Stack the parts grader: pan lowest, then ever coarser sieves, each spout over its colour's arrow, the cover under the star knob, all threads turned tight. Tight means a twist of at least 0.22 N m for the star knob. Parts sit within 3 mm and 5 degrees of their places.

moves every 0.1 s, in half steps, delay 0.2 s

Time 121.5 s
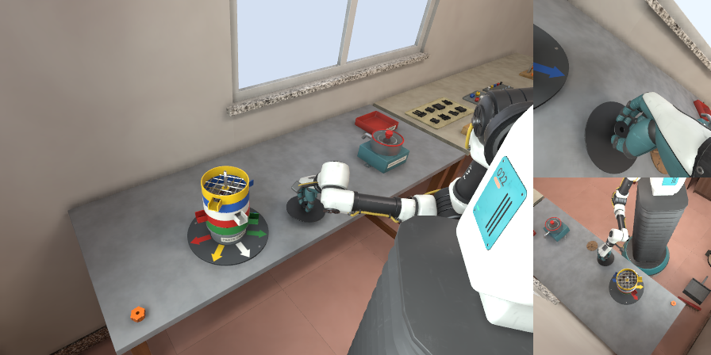C538 R536682448500600500464500593024t516527624i521566625m504568626r487561622l472564609e622641402

R444406523500478500500
R443410526500478500500
R441410526500478500500
R441410528500478500500
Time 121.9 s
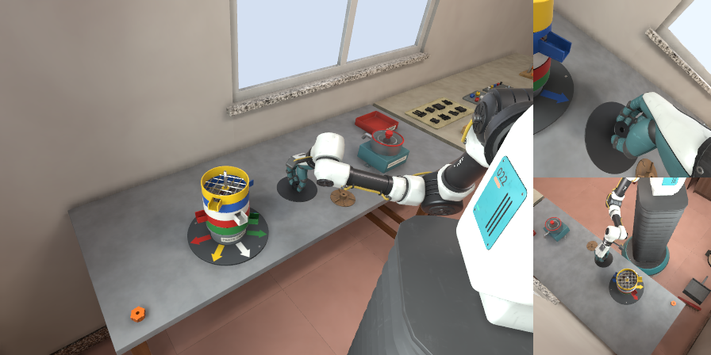C538 R527665452500600500452500588024t516527624i521565625m504567625r487561622l472564609e616638410

R441410528500478500500
R443410528502476499500
R443408526502476499500
R442410524501478502500
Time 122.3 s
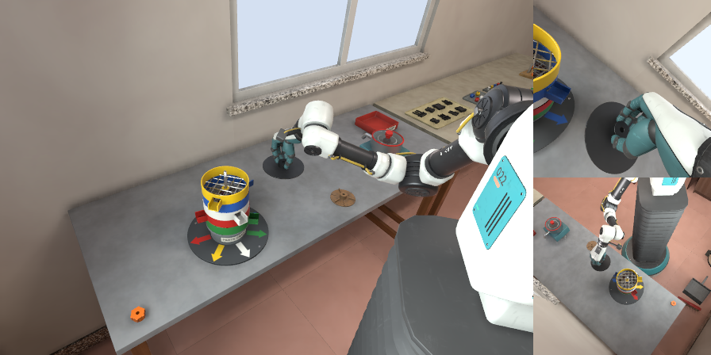C538 R514646459500600500437500578024t516527624i521565625m504567625r487561622l472564609e601631424

R446416521501480502500
R453426517500482500500
R464440512500486500500
R481464505501492502500
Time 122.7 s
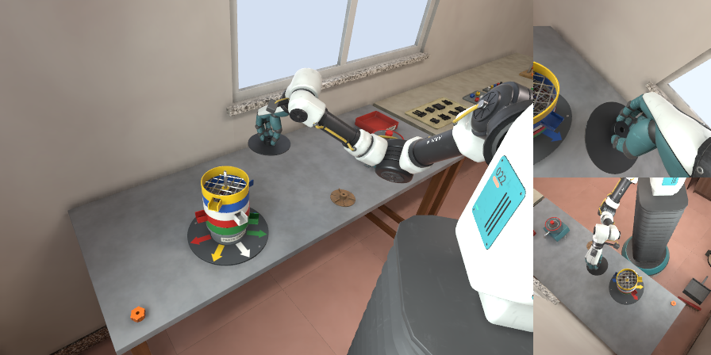C538 R503630464500600500426500568024t516527624i521565625m504567625r487561622l472564609e586624428

R494482500
hold
R501496498
hold
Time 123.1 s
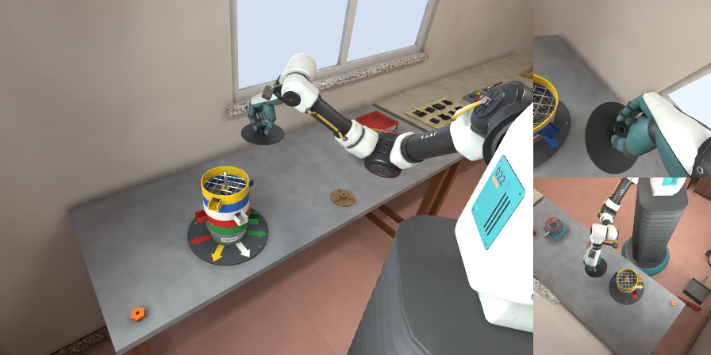C538 R500625465500600500424500565024t516527624i521565625m504567625r487561622l472564609e582622429

Rt500517495i500490497 B501503500
B504513500
B509527500
B514541500
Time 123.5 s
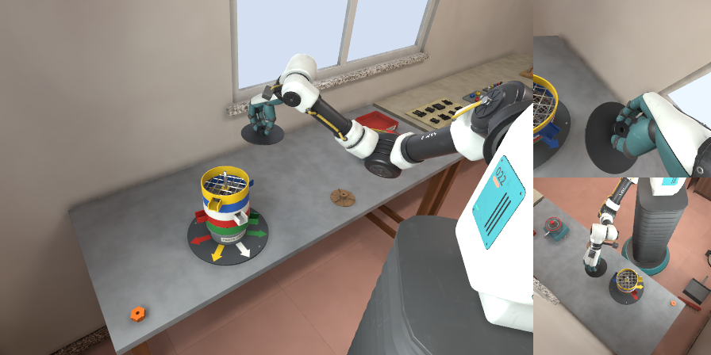C538 R500626465499600500424499565024t515527624i521565625m504567625r487561622l472564609e582622429

R492492486501500498500 B518551500
B520557500
R495498497 B520558500
B518554499
